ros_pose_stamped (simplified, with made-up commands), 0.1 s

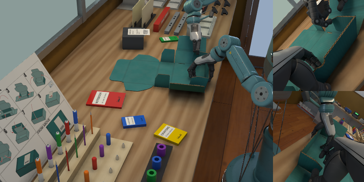R 440 -124 67, -17 0 -99, 1 100 0, 20, tips 17 23 106, 17 71 108, 6 44 74. L 415 22 18, -2 0 -100, -96 27 2, 53, tips 16 -14 125, 21 -81 125, 4 -83 125. Base. Camera 471 1474 879, 14 -82 -55, -99 -17 1
right_pose: {position: {x: 0.4402, y: -0.1239, z: 0.0672}, orientation: {x: -0.004, y: -0.996, z: -0.001, w: 0.085}}
right_gripper: {position: 0.0197}
right_thumb: {thumb_x: 0.0165, thumb_y: 0.0229, thumb_z: 0.1062}
right_index: {index_x: 0.0170, index_y: 0.0715, index_z: 0.1077}
right_middle: {middle_x: 0.0060, middle_y: 0.0438, middle_z: 0.0741}
left_pose: {position: {x: 0.4147, y: 0.0216, z: 0.0178}, orientation: {x: 0.605, y: -0.796, z: -0.005, w: 0.010}}
left_gripper: {position: 0.0531}
left_thumb: {thumb_x: 0.0156, thumb_y: -0.0139, thumb_z: 0.1246}
left_index: {index_x: 0.0208, index_y: -0.0808, index_z: 0.1253}
left_middle: {middle_x: 0.0037, middle_y: -0.0832, middle_z: 0.1248}
base: {forward: 0.0000, left: 0.0000, turn_left: 0.000}

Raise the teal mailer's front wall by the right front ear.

right_pose: {position: {x: 0.4391, y: -0.1242, z: 0.0531}, orientation: {x: -0.003, y: -0.996, z: -0.002, w: 0.086}}
right_gripper: {position: 0.0195}
right_thumb: {thumb_x: 0.0166, thumb_y: 0.0231, thumb_z: 0.1062}
right_index: {index_x: 0.0170, index_y: 0.0708, index_z: 0.1076}
right_middle: {middle_x: 0.0060, middle_y: 0.0439, middle_z: 0.0736}
left_pose: {position: {x: 0.4103, y: 0.0248, z: 0.0042}, orientation: {x: 0.604, y: -0.796, z: -0.028, w: 0.022}}
left_gripper: {position: 0.0512}
left_thumb: {thumb_x: 0.0151, thumb_y: -0.0149, thumb_z: 0.1246}
left_index: {index_x: 0.0209, index_y: -0.0773, index_z: 0.1257}
left_middle: {middle_x: 0.0038, middle_y: -0.0836, middle_z: 0.1254}
